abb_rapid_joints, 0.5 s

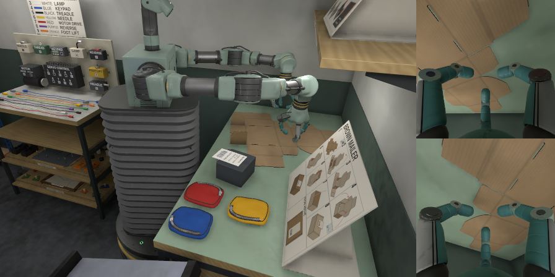R joints 96 22 -105 61 -99 90 104, 633 -146 87, 1 14 -99, 7 99 14, 46, tips 0 -32 132, 27 15 132, -27 15 132. L joints 87 20 -85 50 -121 107 82, 653 166 88, -1 -14 -99, 7 99 -14, 45, tips 0 31 132, 27 -16 133, -27 -15 132. Torso joints 309. Base. Camera 282 -1164 645, -1 87 -49, 100 2 1
T_ROB_R: MoveAbsJ [95.8,21.7,-105.3,61.1,-99.4,90.3,104.0], vmax, fine, tool0;
T_ROB_R: g_MoveTo 46.1;
T_ROB_R: Set_thumb [0.0,-31.5,132.4];
T_ROB_R: Set_index [26.8,15.3,132.5];
T_ROB_R: Set_middle [-26.6,15.4,132.4];
T_ROB_L: MoveAbsJ [87.4,19.8,-84.7,49.9,-121.4,106.6,82.1], vmax, fine, tool0;
T_ROB_L: g_MoveTo 45.5;
T_ROB_L: Set_thumb [0.0,30.7,132.3];
T_ROB_L: Set_index [26.6,-15.5,132.7];
T_ROB_L: Set_middle [-26.6,-15.4,132.4];
Set_torso [309.2];
Set_base [0.0,0.0,0.0];

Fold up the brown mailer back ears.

T_ROB_R: MoveAbsJ [89.3,20.7,-105.0,59.5,-100.8,84.3,106.0], vmax, fine, tool0;
T_ROB_R: g_MoveTo 46.4;
T_ROB_R: Set_index [27.2,16.0,132.3];
T_ROB_R: Set_middle [-27.0,16.1,132.3];
T_ROB_L: MoveAbsJ [81.0,18.7,-83.8,47.7,-121.8,99.8,83.5], vmax, fine, tool0;
T_ROB_L: g_MoveTo 45.7;
T_ROB_L: Set_thumb [0.0,30.6,132.2];
T_ROB_L: Set_index [26.3,-15.9,132.5];
T_ROB_L: Set_middle [-26.6,-15.9,132.2];
Set_base [-0.1,0.0,0.0];
